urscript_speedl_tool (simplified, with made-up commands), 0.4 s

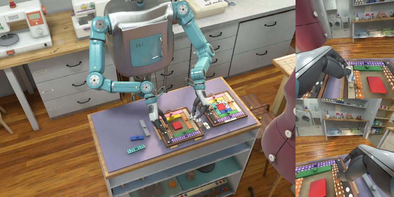R 48 1214 982, 54 82 -18, -32 0 -95, 23, tips 15 20 124, 15 73 125, 6 43 74. L 220 1205 1045, -41 82 -40, -69 1 73, 2, tips 16 -36 125, 16 -61 125, 6 -44 65. Base. Camera 1293, -2 71 70, 100 3 0

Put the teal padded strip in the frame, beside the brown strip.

right: speedl(in_tool([-0.077, 0.117, -0.052, -0.40, -0.01, 0.57]), a=5)
right: rq_move(193)
right: set_thumb([0.000, 0.000, 0.000])
right: set_index([0.000, 0.000, 0.000])
right: set_middle([0.000, 0.000, 0.000])
left: speedl(in_tool([0.060, 0.086, 0.042, -0.39, 0.01, 0.55]), a=5)
left: rq_move(255)
left: set_thumb([0.000, 0.000, 0.000])
left: set_index([-0.002, 0.003, -0.001])
left: set_middle([0.000, 0.000, 0.000])
set_base([0.000, 0.000, 0.000])
